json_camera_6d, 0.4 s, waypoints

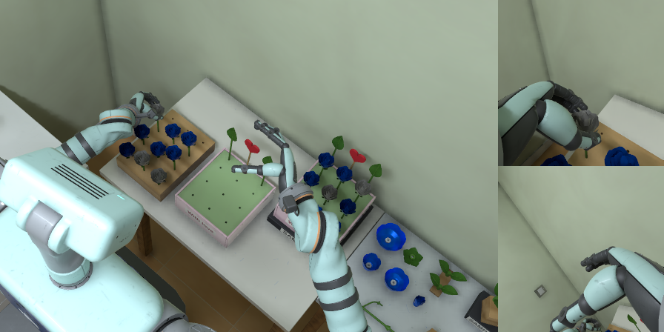R -1 -35 1104, -91 -37 21, 42 -83 37, 81, tips 13 -10 103, 18 89 104, 3 90 105. L -253 -156 1644, 55 19 82, 34 84 -42, 35, tips 13 -14 104, 18 -62 106, 3 -60 105. Base. Camera 1537, 10 -48 -87
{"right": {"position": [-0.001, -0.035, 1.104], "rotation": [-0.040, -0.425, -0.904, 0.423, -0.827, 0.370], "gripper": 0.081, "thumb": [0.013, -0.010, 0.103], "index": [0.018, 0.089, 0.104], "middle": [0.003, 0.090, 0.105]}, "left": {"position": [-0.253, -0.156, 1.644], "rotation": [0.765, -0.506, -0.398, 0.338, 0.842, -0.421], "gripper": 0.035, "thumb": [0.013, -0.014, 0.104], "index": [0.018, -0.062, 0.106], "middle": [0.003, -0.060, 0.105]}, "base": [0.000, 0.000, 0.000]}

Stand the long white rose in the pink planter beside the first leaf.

{"right": {"position": [-0.001, -0.035, 1.104], "rotation": [-0.041, -0.425, -0.904, 0.423, -0.827, 0.370], "gripper": 0.081, "thumb": [0.013, -0.010, 0.103], "index": [0.018, 0.089, 0.104], "middle": [0.003, 0.090, 0.105]}, "left": {"position": [-0.243, -0.189, 1.582], "rotation": [0.767, -0.502, -0.400, 0.331, 0.844, -0.423], "gripper": 0.031, "thumb": [0.013, -0.016, 0.104], "index": [0.018, -0.060, 0.106], "middle": [0.003, -0.059, 0.105]}, "base": [0.000, 0.000, 0.000]}
